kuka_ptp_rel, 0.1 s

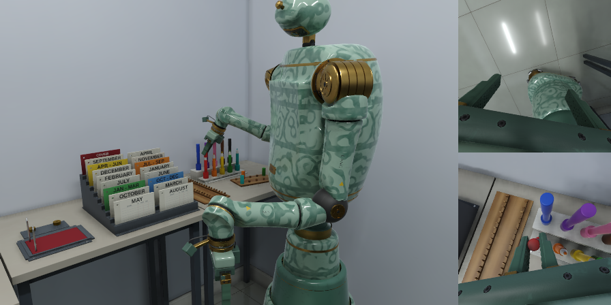R joints -18 29 46 113 67 -98 33, 298 -597 946, 44 -24 -86, -49 -87 0, 17. L joints 2 -1 2 98 39 -119 38, 355 247 775, 0 0 -100, 0 -100 0, 110. Torso joints 412. Base. Camera 474 1032 1321, -17 -96 -23, -98 18 -1

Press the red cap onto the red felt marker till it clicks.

R: PTP_REL {A1 0.17, A2 -0.11, A3 -0.56, A4 -0.90, A5 -0.64, A6 0.57, A7 -0.53}
R: GRIP(0.0)
